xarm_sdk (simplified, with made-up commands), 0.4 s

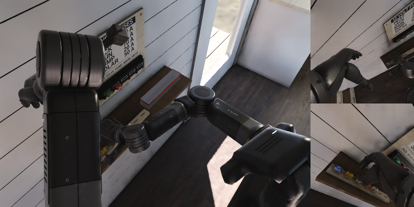R 571 11 84, 29 -1 -96, 96 0 29, 21, tips 15 29 124, 24 65 125, 7 65 125, -10 40 66, -22 40 59. L 453 152 505, 0 0 -100, -100 0 0, 96, tips 15 12 123, 21 -106 124, 4 -106 125, -13 -107 122, -28 -104 102. Base. Camera 127 289 906, 38 -51 -77, -79 -61 1
right.set_servo_cartesian([571.2, 10.9, 84.2, 163.1, 0.3, 89.6])
right.set_gripper_position(185)
right.move_thumb(14.7, 28.8, 124.2)
right.move_index(23.6, 64.7, 125.3)
right.move_middle(6.6, 64.7, 124.9)
right.move_ring(-9.7, 39.9, 65.8)
right.move_little(-21.8, 39.5, 59.1)
left.set_servo_cartesian([453.2, 151.6, 504.8, 179.9, 0.0, -90.0])
left.set_gripper_position(850)
left.move_thumb(15.1, 12.0, 123.1)
left.move_index(21.1, -105.6, 124.2)
left.move_middle(4.0, -106.2, 125.3)
left.move_ring(-12.5, -106.9, 121.5)
left.move_little(-28.1, -104.4, 102.2)
base.move(0.0, 0.0, 0.0)

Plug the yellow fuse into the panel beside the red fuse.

right.set_servo_cartesian([569.9, 29.4, 50.3, 176.1, 0.1, 89.7])
right.set_gripper_position(183)
right.move_thumb(14.9, 29.0, 123.8)
right.move_index(23.6, 64.5, 125.8)
right.move_middle(6.5, 65.5, 125.0)
right.move_ring(-9.8, 39.8, 65.7)
right.move_little(-21.6, 39.5, 59.2)
left.set_servo_cartesian([453.3, 151.8, 504.6, 179.8, 0.0, -90.0])
base.move(0.1, 0.0, 0.0)
